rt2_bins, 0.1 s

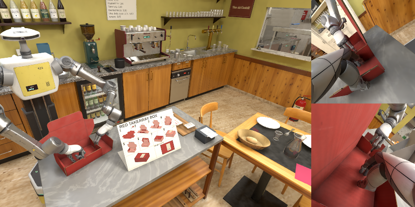R 622 -22 819, 0 1 -100, 1 100 1, 22, tips 15 31 134, 26 69 136, 7 70 135, -11 43 72. L 599 184 829, 0 -8 -100, 1 100 -8, 64, tips 13 -18 135, 24 -99 138, 6 -98 135, -11 -103 132. Base. Camera 1555 -307 1723, -58 65 -49, 73 68 3

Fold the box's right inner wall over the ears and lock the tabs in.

0 128 128 128 128 128 128 210 128 128 128 128 128 128 128 128 128 128 128 128 128 122 137 127 129 128 27 128 131 128 128 129 128 128 128 128 128 128 128 128 128 128
